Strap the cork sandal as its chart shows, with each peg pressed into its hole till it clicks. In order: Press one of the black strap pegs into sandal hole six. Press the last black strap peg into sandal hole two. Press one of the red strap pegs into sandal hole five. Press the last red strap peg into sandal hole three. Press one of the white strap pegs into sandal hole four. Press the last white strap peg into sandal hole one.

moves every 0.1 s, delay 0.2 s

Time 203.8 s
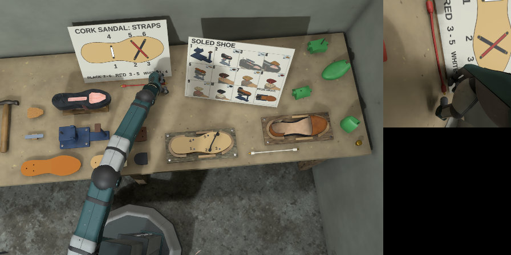C573 R474868411555582519468500595020t516523606i517571607m506543574e431799294

Rt500499501i500502501m500500501
hold
R500500500t501503501i501496501
R500501500499500500500i500496500
R500502500t500504500i500495500
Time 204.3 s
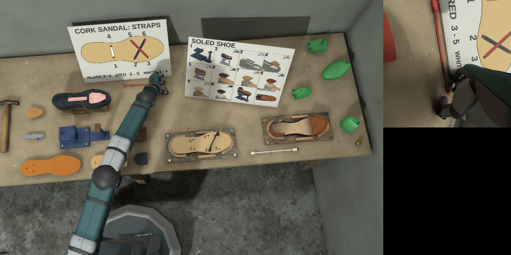C573 R474869411555582519468500595018t517524606i517570607m506543575e431800294

Rt500503500i500495500
hold
Rt501502500i501495500
Rt501502500i501495500
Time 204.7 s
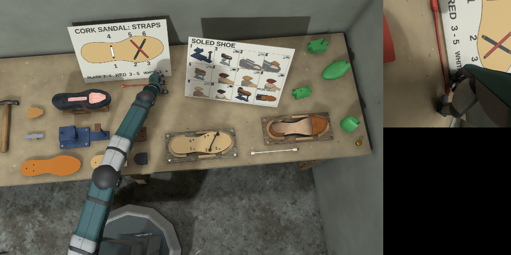C573 R474869411554582519467500595011t517528607i518565608m506543575e431801294

Rt500503500
Rt500503500i500495500
Rt500503500i500496501
Rt500503500i500496501
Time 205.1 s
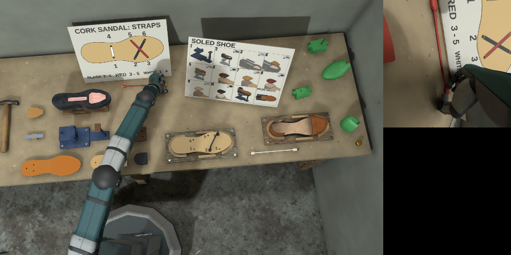C573 R474869411554582519467500595005t517531606i518560607m506543575e431801294

Rt501502498i501497498m500500499
R501503500t502510494i502491494m500500497
Rt502517490i503485490
Rt502518490i503485490m500500497
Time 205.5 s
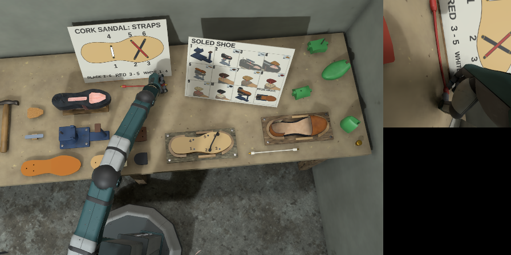C573 R474869411554582518467500595003t517533606i519557607m506543574e431801294

Rt502519489i503483490m500500497
Rm500500497
Rm500500497
Rt503519489m500500497
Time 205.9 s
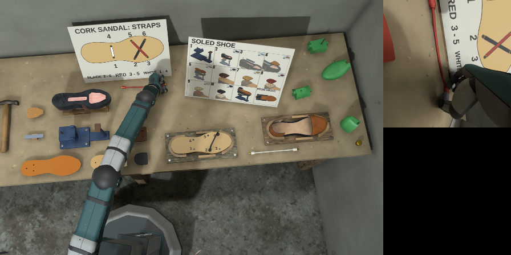C573 R474869411554582518467500595001t517534606i519557607m506543570e431801294

hold
Rm500500497
hold
R501500500
R500489500m500501498
